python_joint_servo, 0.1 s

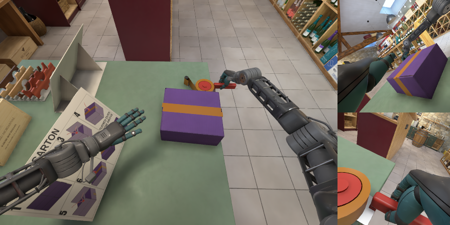R joints 36 52 -32 56 59 -40 20, 652 -575 31, 14 17 -97, 90 -42 6, 16, tips 15 24 124, 20 55 125, 3 55 125, -13 54 122. L joints 93 46 -118 110 28 5 51, 499 8 164, 20 -47 -86, -28 81 -51, 28, tips 56 -104 75, 26 -141 100, 4 -153 102, -18 -145 97. Torso joints 318. Base. Head -25 58. Camera 222 -29 708, 48 -22 -85, -42 -91 0
right.servo_j([0.632, 0.904, -0.551, 0.982, 1.021, -0.702, 0.341])
right.gripper.move(0.016)
right.move_thumb(0.015, 0.024, 0.124)
right.move_index(0.020, 0.055, 0.125)
right.move_middle(0.003, 0.055, 0.125)
right.move_ring(-0.013, 0.054, 0.122)
left.servo_j([1.629, 0.810, -2.066, 1.925, 0.490, 0.089, 0.891])
left.gripper.move(0.028)
left.move_thumb(0.056, -0.104, 0.075)
left.move_index(0.026, -0.141, 0.100)
left.move_middle(0.004, -0.153, 0.102)
left.move_ring(-0.018, -0.145, 0.097)
torso.move(0.318)
base.move(0.000, 0.000, 0.000)
head.move(-0.435, 1.013)

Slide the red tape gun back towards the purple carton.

right.servo_j([0.631, 0.904, -0.551, 0.983, 1.016, -0.703, 0.348])
right.gripper.move(0.001)
right.move_thumb(0.020, 0.067, 0.105)
right.move_index(0.019, 0.031, 0.113)
right.move_middle(0.005, 0.043, 0.119)
right.move_ring(-0.012, 0.047, 0.119)
left.move_thumb(0.055, -0.104, 0.075)
left.move_index(0.027, -0.144, 0.096)
left.move_ring(-0.018, -0.146, 0.097)
